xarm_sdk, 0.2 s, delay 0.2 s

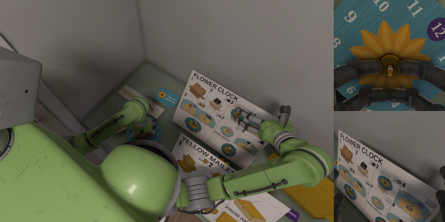R 459 -418 361, 74 35 -57, 43 -90 0, 126, tips 18 -74 147, 18 74 147, -18 74 147, -18 -74 147. L 338 -7 61, -1 0 -100, 55 -84 0, 18, tips 19 17 131, 18 -17 131, -18 -6 127, -18 5 127. Base. Camera 39 -274 991, 43 21 -88, 40 -92 -2
right.set_servo_cartesian([459.1, -418.5, 360.7, -179.7, -55.2, 25.1])
right.set_gripper_position(850)
right.move_thumb(18.4, -73.8, 146.7)
right.move_index(18.4, 73.7, 146.7)
right.move_middle(-18.4, 73.7, 146.7)
right.move_ring(-18.4, -73.7, 146.7)
left.set_servo_cartesian([338.4, -6.7, 61.3, -180.0, 0.3, 33.3])
left.set_gripper_position(124)
left.move_thumb(19.2, 17.4, 131.2)
left.move_index(18.4, -17.0, 131.1)
left.move_middle(-18.4, -5.6, 127.1)
left.move_ring(-18.4, 5.4, 127.4)
base.move(0.0, 0.0, 0.0)

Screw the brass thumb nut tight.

right.set_servo_cartesian([459.8, -418.4, 360.4, -179.7, -55.2, 25.1])
right.move_index(18.4, 73.6, 146.7)
right.move_middle(-18.4, 73.6, 146.7)
left.set_servo_cartesian([339.4, -6.5, 61.9, -179.8, 0.5, 33.1])
left.set_gripper_position(150)
left.move_thumb(19.1, 19.8, 131.3)
left.move_index(18.4, -19.3, 131.1)
left.move_middle(-18.4, -8.2, 127.4)
left.move_ring(-18.4, 8.2, 127.9)
base.move(0.1, 0.0, 0.0)
